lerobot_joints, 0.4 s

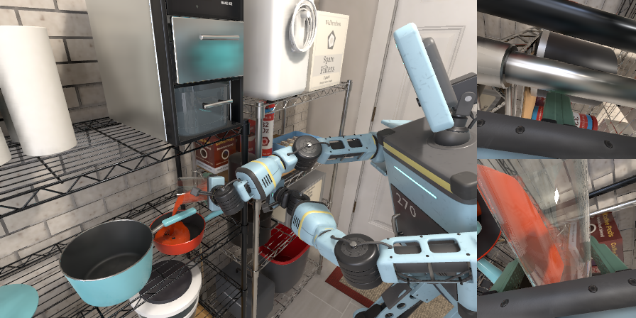R joints 113 -1 -125 39 49 -93 -151, 725 -257 167, 41 -87 -29, -1 -32 95, 87. L joints 86 -15 -91 65 -35 -30 13, 528 -328 151, 60 -80 2, -1 2 100, 0. Torso joints 453. Camera 635 602 663, -3 -91 -41, -100 4 0
{"right_j1.pos": 113.2, "right_j2.pos": -1.2, "right_j3.pos": -124.9, "right_j4.pos": 38.7, "right_j5.pos": 48.9, "right_j6.pos": -92.6, "right_j7.pos": -150.6, "right_grip.pos": 79, "left_j1.pos": 86.0, "left_j2.pos": -15.2, "left_j3.pos": -91.5, "left_j4.pos": 65.4, "left_j5.pos": -35.4, "left_j6.pos": -29.7, "left_j7.pos": 12.7, "left_grip.pos": 0, "t1.pos": 452.7}

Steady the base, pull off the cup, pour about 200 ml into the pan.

{"right_j1.pos": 113.2, "right_j2.pos": -1.5, "right_j3.pos": -125.0, "right_j4.pos": 37.7, "right_j5.pos": 49.4, "right_j6.pos": -93.0, "right_j7.pos": -154.4, "right_grip.pos": 75, "left_j1.pos": 86.0, "left_j2.pos": -15.2, "left_j3.pos": -91.4, "left_j4.pos": 65.2, "left_j5.pos": -35.5, "left_j6.pos": -29.6, "left_j7.pos": 12.8, "left_grip.pos": 0, "t1.pos": 452.8}
